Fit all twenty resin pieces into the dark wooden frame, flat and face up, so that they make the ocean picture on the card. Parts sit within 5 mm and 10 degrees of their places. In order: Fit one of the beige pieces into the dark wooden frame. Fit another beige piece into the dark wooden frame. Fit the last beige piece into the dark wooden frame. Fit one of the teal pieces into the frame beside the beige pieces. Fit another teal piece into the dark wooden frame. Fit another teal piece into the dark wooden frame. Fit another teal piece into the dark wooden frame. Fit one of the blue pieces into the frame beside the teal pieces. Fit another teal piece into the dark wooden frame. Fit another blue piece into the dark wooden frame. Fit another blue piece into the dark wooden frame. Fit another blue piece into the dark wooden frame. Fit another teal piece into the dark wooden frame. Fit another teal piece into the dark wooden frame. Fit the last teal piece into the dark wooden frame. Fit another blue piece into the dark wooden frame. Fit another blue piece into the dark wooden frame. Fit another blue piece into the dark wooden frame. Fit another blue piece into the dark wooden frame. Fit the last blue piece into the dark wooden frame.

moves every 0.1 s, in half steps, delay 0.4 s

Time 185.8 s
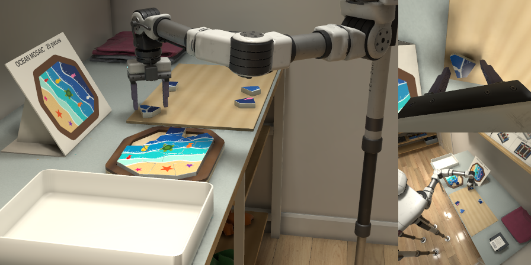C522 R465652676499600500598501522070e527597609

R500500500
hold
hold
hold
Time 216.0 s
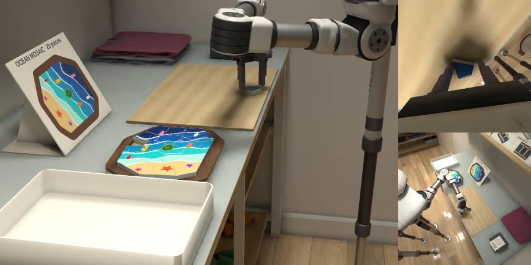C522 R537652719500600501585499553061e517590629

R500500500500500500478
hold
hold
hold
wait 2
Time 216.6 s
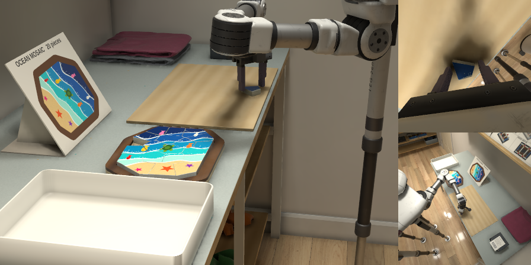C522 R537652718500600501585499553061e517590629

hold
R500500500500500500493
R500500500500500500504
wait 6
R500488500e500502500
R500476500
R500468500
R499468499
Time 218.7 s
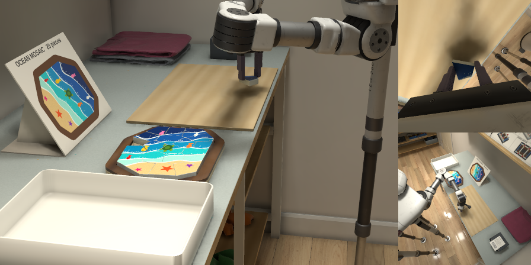C522 R534643714500600500587499550045e520587624

R419500388499524501500
R417500389500524500500
R419500388500522500500
R419500388499522501500
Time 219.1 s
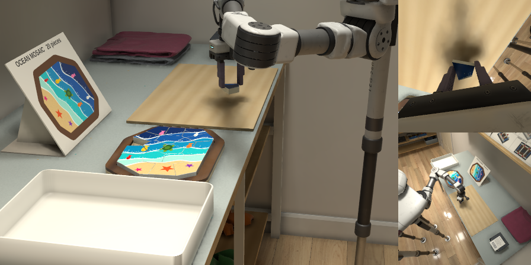C522 R519643694500600501593499537045e532591603

R417500389499524501500e534512472
R417500389499524501500e527514479
R417500389499524501500
R417500389499522501500
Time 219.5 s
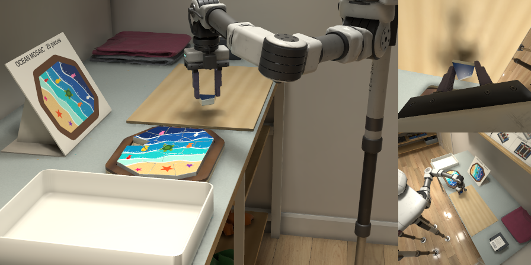C522 R503643673500600501597499523045e544595590

R416500390499522501500
R417500392499522501500
R424504402499522501500
R435506418499518501500
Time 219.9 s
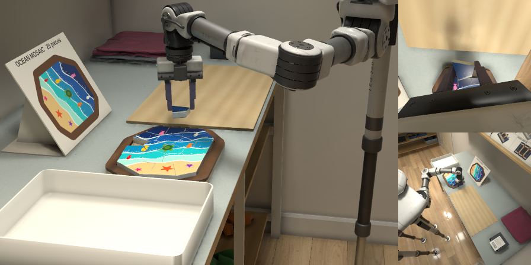C522 R484643647500600501600500505045e550597585

R455508446500512503500
R475508472500508503500
R489508491
R496506498
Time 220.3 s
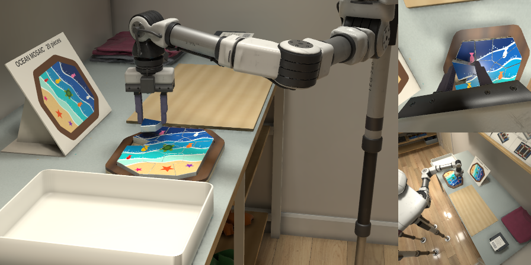C522 R469644627500600500600500491045e549596586

hold
hold
hold
hold
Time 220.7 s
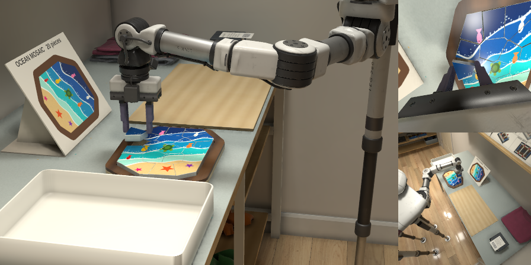C522 R461646617499600500598501483045e547597587

hold
R499504501
R499508501
R499510501
R499510501
R500510500
R500508500
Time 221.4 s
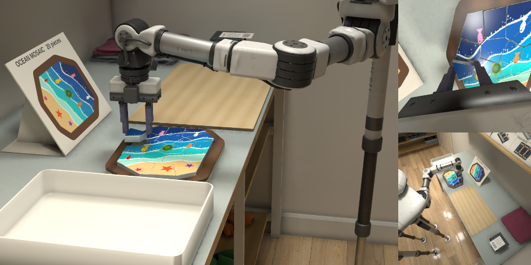C522 R461646617499600500598501483045e547597587

R506506498
R510504496
hold
R504502499
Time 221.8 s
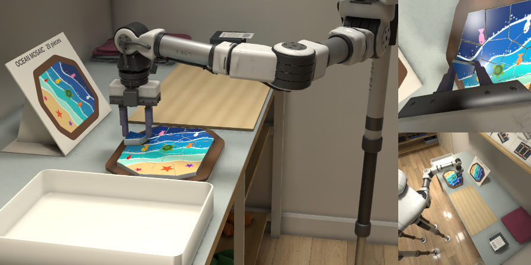C522 R461648617499600500598501483045e547598587

R501504501
R500506500
hold
R500504500500500500510
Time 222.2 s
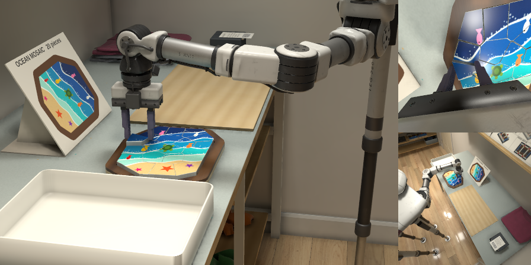C522 R462649617499600500599501483045e548599586

R500502500500500500506
hold
hold
hold
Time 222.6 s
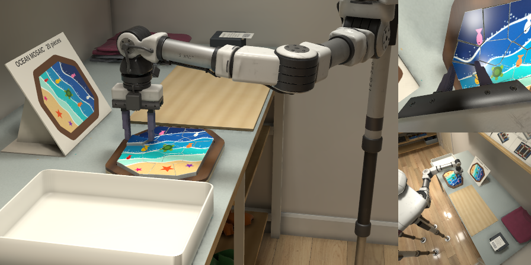C522 R462650617499600500598501483045e548599586

hold
hold
hold
hold
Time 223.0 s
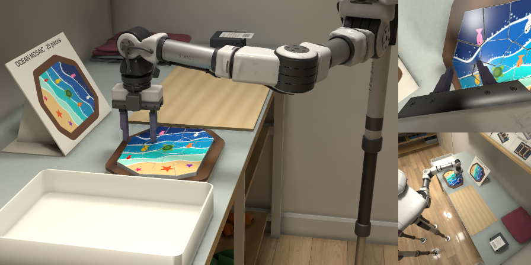C522 R462651617499600500598501483053e548599586

R500492500
R500482500
R499458501
R501434501500500500540
R518410505500500500540
R539398511500500500540e522438491
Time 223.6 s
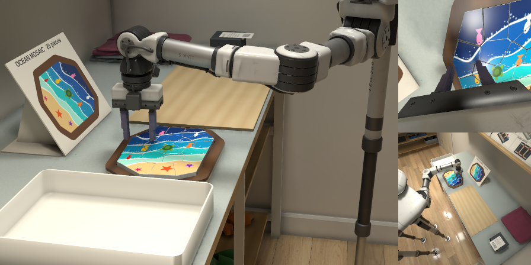C522 R462650617499600500598501483051e548599586

R558392518500500500540e542412487
R568394522500500500540e552400489
R561404521499500499540e544418496
R543420515501500499527
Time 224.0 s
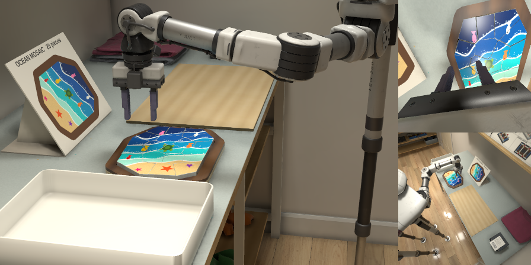C522 R463638617499600500599501483051e549592587

R524446508501500499500
R510470502
R501488501
hold
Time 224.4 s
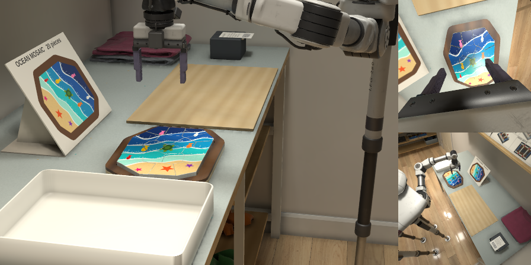C522 R476616621499600499599501483092e558575584

hold
hold
hold
hold
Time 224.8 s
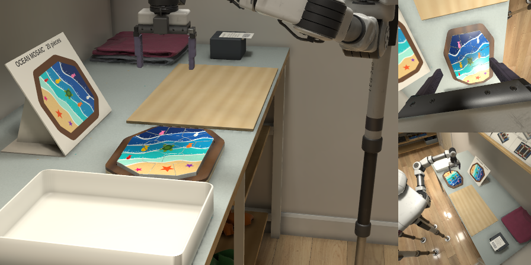C522 R479608622499600500599501483110e560571585

hold
hold
hold
hold
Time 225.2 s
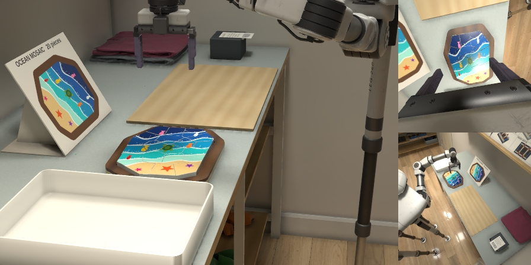C522 R479608622499600500599501483110e560571585

hold
hold
hold
hold
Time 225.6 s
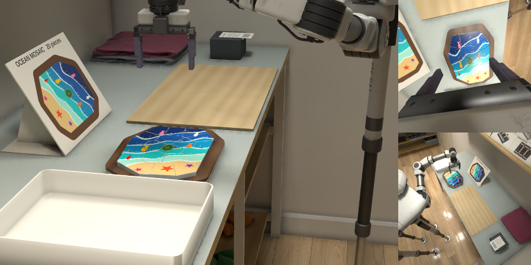C522 R479608622499600500599501483110e560571585

done
